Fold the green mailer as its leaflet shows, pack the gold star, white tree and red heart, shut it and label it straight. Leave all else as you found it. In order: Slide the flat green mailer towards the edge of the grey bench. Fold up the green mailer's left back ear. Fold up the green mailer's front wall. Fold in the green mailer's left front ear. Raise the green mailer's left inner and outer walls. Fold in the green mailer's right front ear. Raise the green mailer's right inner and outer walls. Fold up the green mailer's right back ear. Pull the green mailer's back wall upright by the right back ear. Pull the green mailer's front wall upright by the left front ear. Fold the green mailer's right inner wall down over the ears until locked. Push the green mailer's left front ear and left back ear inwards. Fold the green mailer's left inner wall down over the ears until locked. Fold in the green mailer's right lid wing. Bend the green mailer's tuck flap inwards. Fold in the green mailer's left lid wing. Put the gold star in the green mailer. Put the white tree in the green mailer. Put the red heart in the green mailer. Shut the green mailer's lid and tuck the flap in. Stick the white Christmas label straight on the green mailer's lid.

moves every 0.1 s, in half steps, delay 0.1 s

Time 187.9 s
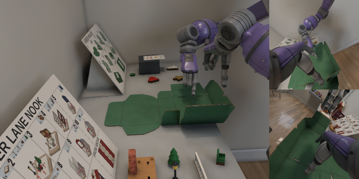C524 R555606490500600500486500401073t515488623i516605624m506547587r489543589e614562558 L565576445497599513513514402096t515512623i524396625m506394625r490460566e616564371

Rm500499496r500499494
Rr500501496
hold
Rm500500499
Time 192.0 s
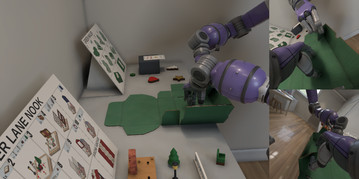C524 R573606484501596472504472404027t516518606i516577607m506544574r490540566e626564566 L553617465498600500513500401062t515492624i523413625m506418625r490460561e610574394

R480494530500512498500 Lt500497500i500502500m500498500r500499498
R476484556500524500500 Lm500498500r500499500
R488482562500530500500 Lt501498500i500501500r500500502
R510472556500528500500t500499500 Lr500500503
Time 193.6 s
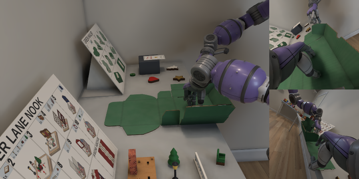C524 R576614524479590461458456421028t516517606i516577607m506544574r490540566e657553583 L553617465498600500513500401064t514493624i523414625m506415625r490460564e610574394

R486554508
R472536500
R456512500e464518486
R460484500504500496500
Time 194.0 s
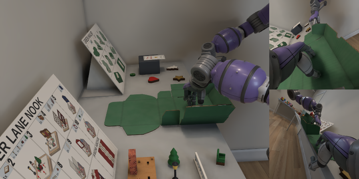C524 R571623526477589460457454422028t516517606i516577607m506544574r490540566e656561578 L553617465498600500513500401064t514493624i523414625m506415625r490460565e610574394

R480460498508500494500
R492446492512500494500
R492440486510500496500
R490440478508494496500
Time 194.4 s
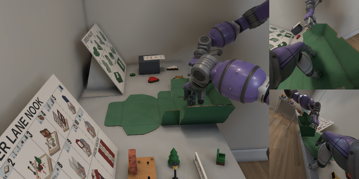C524 R567615525481592466455461420028t516517606i516577607m506544574r490540566e651556581 L553617465498600500513500401064t515493624i523414625m506415625r490460565e610574394

R492440472510486494500
R496442466510480494500
R498446462510478496500
R498466472506486496500
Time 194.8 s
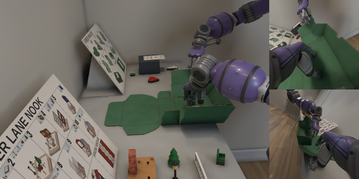C524 R567602519487595470463468413028t516517607i516577607m506544574r490540566e646550583 L553617465498600500513500401064t515493624i523414625m506415625r490460565e610574394

R498486488502494498500
hold
Rt499501500
hold
hold
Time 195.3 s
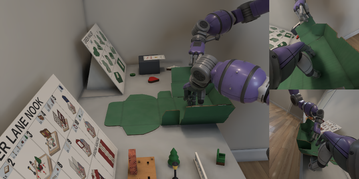C524 R567599516489595471467469411028t516517607i516577607m506544574r490540566e643550582 L553617465498600500513500401064t515493624i523414625m506415625r490460565e610574394

hold
R496502498
Rt501500499
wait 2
R498484478504494498500
R498468456506488498500
R498462442508484498500e460500486
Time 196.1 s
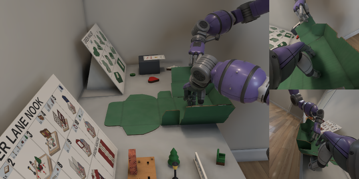C524 R567598515490595472468470410028t516518606i516577607m506544574r490540566e642550582 L553617465498600500513500401064t515493624i523414625m506415625r490460565e610574394

R498468442508486496500
R498474438508488496500
R498482436506490498500t500499500
R498490436506492500500
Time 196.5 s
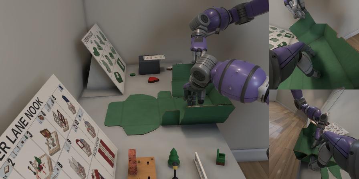C524 R567591503495597477476476406028t516518606i516577607m506544574r490540566e633551578 L553617465498600500513500401064t515493624i523414625m506415625r490460565e610574394

R498496434506492498500
R498504432506492498500
R498514434506494498500
R498524442504496500500
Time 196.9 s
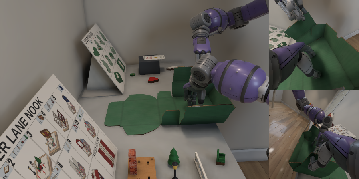C524 R567590489497598481482480404028t516517607i516577607m506544574r490540566e625555571 L553617465498600500513500401064t515493624i523414625m506415625r490460565e610574394

R498532452502498500500
R498538458t499500500
R498534470
R498504502
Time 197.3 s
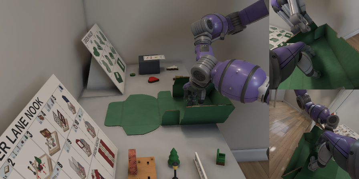C524 R567596479497599483484483403028t516517607i516577607m506544574r490540566e619560564 L553617465498600500513500401064t515493624i523414625m506415625r490460565e610574394

R498468536
R496450560502500500500t501500500e514460540
R492450570e516456540
R484456576504500498500
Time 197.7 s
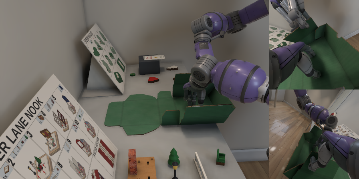C524 R568592484497599484484483403028t515517607i516577607m506544574r490540566e621557568 L553617465498600500513500401064t515493624i523414625m506415625r490460565e610574394

R474466578504500498500t500501500
R454482578504502498500
R438500572
R430510568502504498500
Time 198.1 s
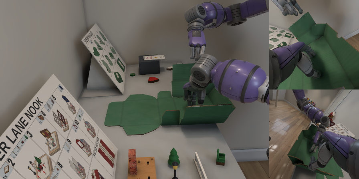C524 R562584500498599486483486402028t516518607i516577607m506544574r490540566e623550573 L553617465498600500513500401064t514493624i523414625m506415625r490460565e610574394

R430514562
R434518554504502498500
R434522550504504498500
R436534538t500499500
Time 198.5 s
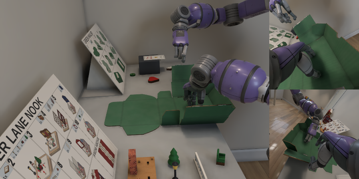C524 R549587513499599487481487403027t516518607i516577607m506544574r490540566e618550569 L553617465498600500513500401064t515493624i523414625m506415625r490460565e610574394

R438544528502504500500
R440556512
R446564498504504502500
R456572486504504502500
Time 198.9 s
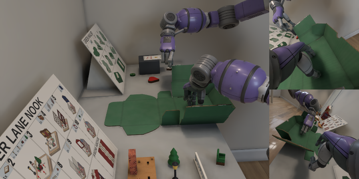C524 R536595520499599488479488403028t516517607i516577607m506544574r490540566e610551561 L553617465498600500513500401064t515493624i523414625m506415625r490460565e610574394

R468576480
R480574478502504502500
R488570478502504502500e490518470
R494560482e494514478
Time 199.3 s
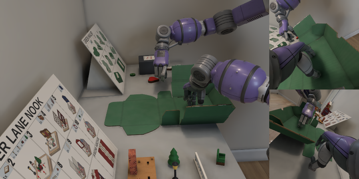C524 R529610516498599489477489403028t516517607i516577607m506544574r490540566e604555551 L553617465498600500513500401064t515493624i523414625m506415625r490460565e610574394

R496546488
R498536494
R498524498
R498514498
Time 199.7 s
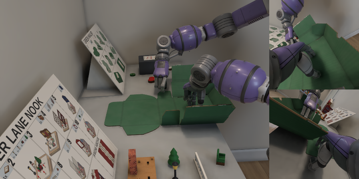C524 R529620513498599490476489404028t516517607i516577607m506544574r490540566e603558546 L553617465498600500513500401064t515493624i523414625m506415625r490460565e610574394

hold
hold
R498502496
R498502492500502500500t500501500
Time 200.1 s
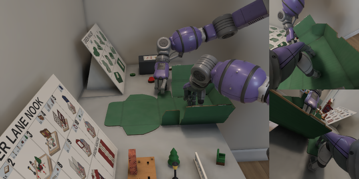C524 R529621513497599490476489404028t516517607i516577607m506544574r490540566e603558545 L553617465498600500513500401064t515493624i523414625m506415625r490460565e610574394

R498502490
R498502490
R498502490
R498502490
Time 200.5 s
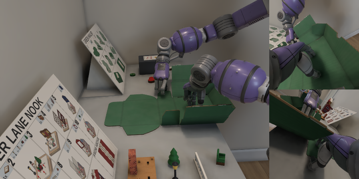C524 R529621511497599490475489404027t516518607i516577607m506544574r490540566e603559545 L553617465498600500513500401064t515493624i523414625m506415625r490460565e610574394

R498502490
R498502488
R500498488
R500494488t501501499
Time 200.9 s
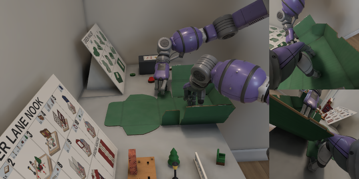C524 R529621511497599490475490404029t515516607i516577607m506544574r490540566e603559545 L553617465498600500513500401064t515494624i523414625m506416625r490460565e610574394

R500488488
R500482486t502502498
R500476482t503503498
R498472478
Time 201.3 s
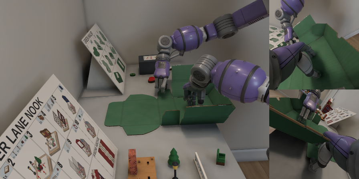C524 R529618510497599490475490404030t514515608i516577607m506544574r490540566e604559547 L553617465498600500513500401064t515494624i523414625m506416625r490460565e610574394

R498472474t504504497
R500476472496500500500
R500480470494500500500t504504498
R500486474492500500500t504503498
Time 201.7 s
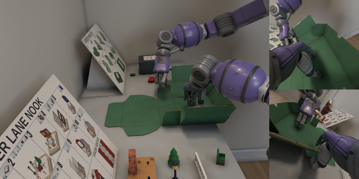C524 R529611507496599489475489404028t514517606i516577607m506544574r490540566e604557549 L553617465498600500513500401064t515495624i523415625m506417625r490460565e610574394

R500494492488500502500t505502498
R500506514486500502500t504501499
R500514526486500502500
R498518528488500502500t500498500
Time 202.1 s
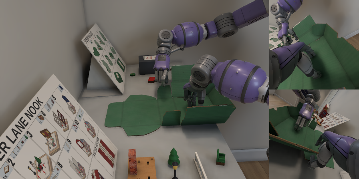C524 R529610507495598482476481405025t519520605i516577607m506544574r490540566e605558549 L553617465498600500513500401064t515495624i523415625m506416625r490460565e610574394

R498524520490500502500t498497501
R496530512492500502500t497497501
R498534510494500502500
R498534510496500502500
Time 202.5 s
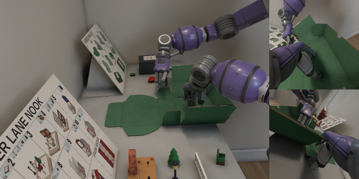C524 R529615511494597475476474406027t517518606i516577607m506544574r490540566e605560548 L553617465498600500513500401064t515495624i523415625m506416625r490460565e610574394

R498522504
hold
hold
R498502502
R498504500502500498500
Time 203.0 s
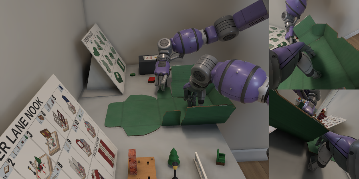C524 R529618511493596474476473407028t516517606i516577607m506544574r490540566e604560546 L553617465498600500513500401064t515495624i523415625m506417625r490460565e610574394

R496508490514500496500
R494512480524498494500
R494508472518498496500
R496500468504500498500
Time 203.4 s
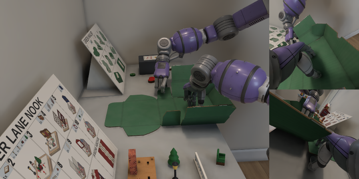C524 R528620509496599484477483404028t516517606i516577607m506544574r490540566e603560545 L553617465498600500513500401064t515495624i523415625m506417625r490460565e610574394

R498482470488500502500
R498466476478500506500e510504514
R498456472482500504500
R498458462
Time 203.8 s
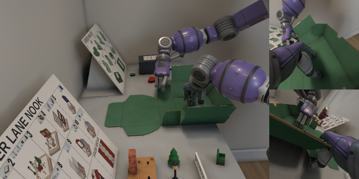C524 R528615503493597476477475406028t516517606i516577607m506544574r490540566e604560545 L553617465498600500513500401064t515495624i523415625m506417625r490460565e610574394

R498466454502500498500
R498476446506500498500
R496490442508500498500
R496502442508500498500
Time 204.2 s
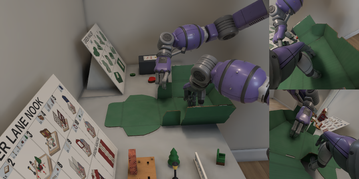C524 R528608493494597477477476406028t516517607i516577607m506544574r490540566e604560546 L553617465498600500513500401064t515495624i523415625m506417625r490460565e610574394

R496516440508500498500
R498526446508500498500
R498534456
R498532470
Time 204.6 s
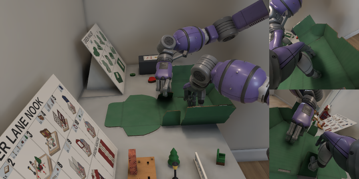C524 R528611482496598483477482404028t516517607i516577607m506544574r490540566e601560540 L553617465498600500513500401064t515495624i523415625m506417625r490460565e610574394

R498506502t500501500
R498474532502500500500e502484530
R496466554506500498500
R496476558508498498500
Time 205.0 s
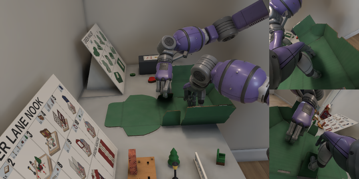C524 R528610484496599484477483404027t516518606i516577607m506544574r490540566e601560539 L553617465498600500513500401064t515495624i523415625m506417625r490460565e610574394

R490492552510496498500t500499500
R484506544510496496500
R482512536510494496500
R484514530508494498500
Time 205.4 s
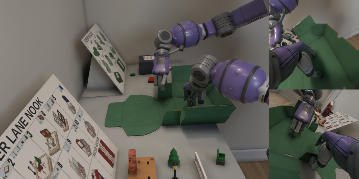C524 R526609494498600490478490403028t516517607i516577607m506544574r490540566e599556542 L553617465498600500513500401064t515495624i523415625m506417625r490460565e610574394

R488510522506496498500
R492508512506498498500
R494504504
R496502502
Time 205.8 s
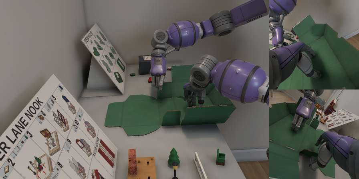C524 R525610498499600495481495402028t516517607i516577607m506544574r490540566e597553539 L553617465498600500513500401064t515495624i523415625m506417625r490460565e610574394

hold
hold
Rt501505500i501495500
hold
Ri501495500
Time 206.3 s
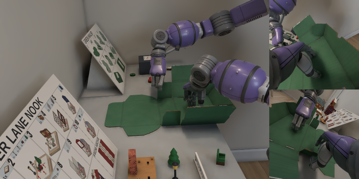C524 R525610498499600495481495402025t516519607i517574607m506544574r490540566e597553539 L553617465498600500513500401064t515495624i523415625m506417625r490460565e610574394

Rt500502500i500495500
Rt500502500i500495500
Ri500495500
Rt500503500i500495500
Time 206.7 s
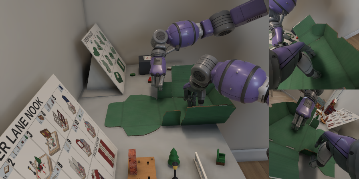C524 R525610498499600495481495402018t517523607i517568607m506544574r490540566e597553539 L553617465498600500513500401064t515495624i523415625m506417625r490460565e610574394

Rt500504500i500495500
Ri501495500
Rt501504500i501495500
Rt501504500i501495500
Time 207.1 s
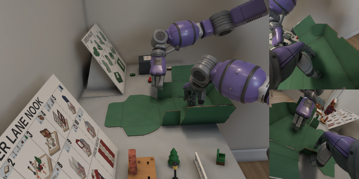C524 R525610499499600495481495402011t517527607i518562608m506544574r490540566e597553539 L553617465498600500513500401064t515495624i523415625m506417625r490460565e610574394

Rt500504500i500495500
Rt500504500i500495500
Rt500504499i500495500
Rt500504500i501495500
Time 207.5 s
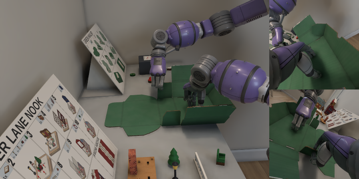C524 R525610499499600495481495402003t517532607i519556608m506544574r490540566e597553539 L553617465498600500513500401064t515495624i523415625m506417625r490460565e610574394

Rt500504500i501496500
Rt500504500
Rt500501499i500498499
Rt501506495i501494495m500500498r500500498
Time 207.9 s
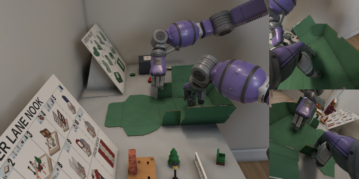C524 R525610499499600495481495402000t517535607i520552608m506544574r490540566e597553539 L553617465498600500513500401064t515495624i523415625m506417625r490460565e610574394

Rt501512492i502489491m500500497r500500497
Rt502513493m500500497
Ri502488493m500500497r500500497
Rt502514492i503487491m500500497r500500497
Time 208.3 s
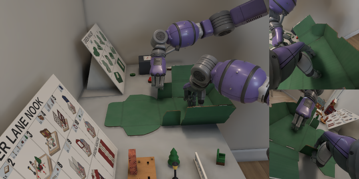C524 R525610498499600495481495402000t518536605i520551607m506544571r490540563e597553539 L553617465498600500513500401064t515495624i523415625m506417625r490460565e610574394

Rt502516491i503485490m500500497
Rt503518489i504483488m500500497r500501497
R498504502t503518489m500500497
R498504504i504483487m500500497r500501497
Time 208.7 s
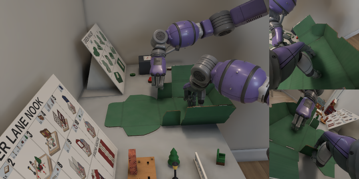C524 R525610498499600495482495402000t517537606i519551608m506544568r490541560e597553539 L553617465498600500513500401064t515495624i523415625m506417625r490460565e610574394

Rm500500497r500501497
hold
Rm500501498r500501498
hold
R502500500500500500500
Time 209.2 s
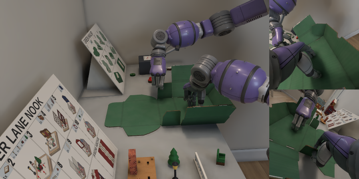C524 R525610499499600495482495402000t517537606i519551608m507545564r490543556e597553539 L553617465498600500513500401064t515495624i523415625m506417625r490460565e610574394

R506498498500498500500
R512494496500496500500
R518490494500494502500
R524486496502492504500
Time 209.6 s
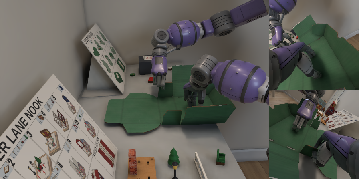C524 R526609498498600495484495401000t517537606i519551608m507545563r490543555e598554540 L553617465498600500513500401064t515495624i524415625m507416625r490460565e610574394

R530486498502492504500
R536488498500490504500
R540492496500490506500t503519488i504482485m500500499
R542498494500488506500e528506538
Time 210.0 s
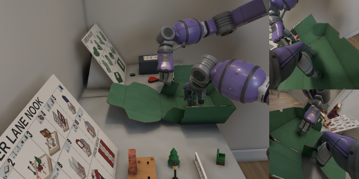C524 R532607498495600495490495401000t517537606i519551608m507545563r490543555e602555547 L553617465498600500513500401065t516495624i524414625m507415625r490460565e610574394

R544504496500488508500e530506540
R546512496500490508500
R544520496500492508500
R540528496500494508500
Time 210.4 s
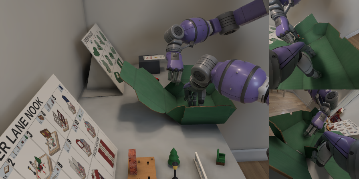C524 R541606498488599496497495400000t517537606i519551608m507545562r490543555e608557555 L553617465498600500513500401066t516495624i524414625m507415625r490460565e610574394

R536532496500498510500
R532536498498500510500
R526538498498500508500
R520538498500498504500
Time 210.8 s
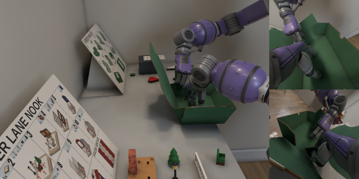C524 R547610498480598495498494400000t518537606i520550608m507545562r490543555e615559561 L553617465498600500513500401066t516495624i524414625m507415625r490460565e610574394

R516538498 L502524494
R510534500500500498500 L502512494
L502496494
L500478496t500498500
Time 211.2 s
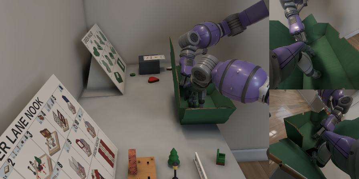C524 R550613497477597495498495400000t516536606i520549608m507546560r490543555e619561563 L554617465498600500513500401065t515493625i523413625m506413625r490460565e610574394

L498464498t500501500i500499500m500499500r500500501
L496472500t500501500m500499500
hold
hold
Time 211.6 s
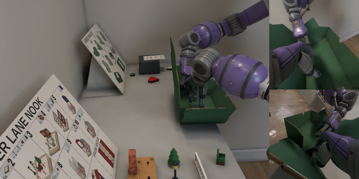C524 R550613497477597496498495400000t516536606i520549608m507546560r490543555e619561564 L554611464499600500513500401065t515493625i523413625m506413625r490460566e609573393

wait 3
L494502502
hold
L496504500
hold
